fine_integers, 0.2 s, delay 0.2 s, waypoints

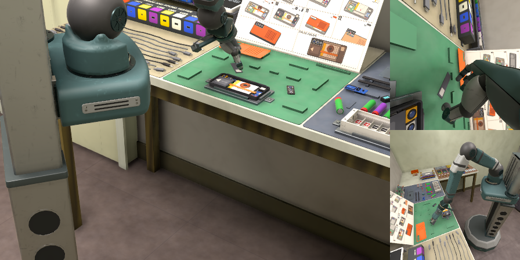R 517 377 27, 48 -13 -87, 28 96 1, 41, tips 16 8 116, 15 85 117, 6 43 74. Base. Camera -100 -1131 767, 26 82 -51, 95 -30 0
51727,37658,2650,3693,25972,-898,4070,1554,841,11647,1534,8507,11688,646,4316,7399,0,0,0

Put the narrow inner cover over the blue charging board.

50970,38759,2590,1590,24685,-726,4021,1546,831,11645,1542,8474,11719,648,4317,7411,0,1,-2
